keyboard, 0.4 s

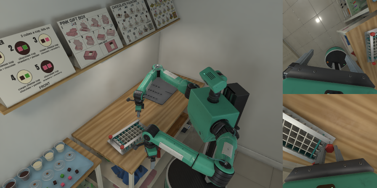R 3 1213 1363, 1 100 0, 6 0 100, 29. L 67 1010 760, 0 100 0, -25 0 97, 110. Base. Camera 1329, 1 59 81, 100 -2 0

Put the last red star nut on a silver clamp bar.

R> f22 w1 x29
